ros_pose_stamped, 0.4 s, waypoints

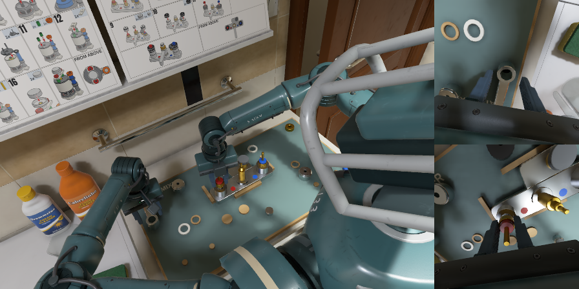R 456 80 924, 0 0 -100, -26 -97 0, 26. L 479 304 904, 0 0 -100, 7 100 0, 50. Base. Camera -57 310 1661, 63 -29 -72, -50 -86 -9
right_pose: {position: {x: 0.4563, y: 0.0803, z: 0.9236}, orientation: {x: 0.991, y: -0.131, z: 0.002, w: 0.001}}
right_gripper: {position: 0.0265}
left_pose: {position: {x: 0.4787, y: 0.3043, z: 0.9044}, orientation: {x: 0.033, y: 0.999, z: 0.001, w: 0.001}}
left_gripper: {position: 0.0497}
base: {forward: 0.0000, left: 0.0000, turn_left: 0.000}

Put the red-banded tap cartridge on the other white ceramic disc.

right_pose: {position: {x: 0.4563, y: 0.0803, z: 0.9156}, orientation: {x: 0.977, y: -0.214, z: 0.002, w: 0.001}}
right_gripper: {position: 0.0000}
left_pose: {position: {x: 0.4786, y: 0.3048, z: 0.9037}, orientation: {x: 0.033, y: 0.999, z: 0.001, w: 0.001}}
base: {forward: 0.0006, left: 0.0007, turn_left: 0.000}
